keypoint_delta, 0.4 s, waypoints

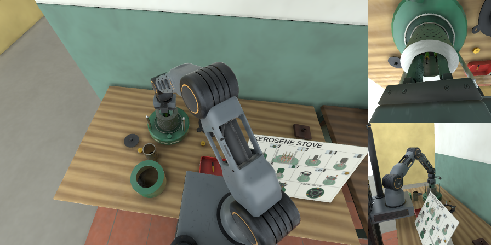R -84 667 472, 1 100 0, 100 -1 -6, 33. Base. Head 9 58. Camera 820, 0 85 52, 100 0 0

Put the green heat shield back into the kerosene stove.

R500500500504499500495499500 B500500500
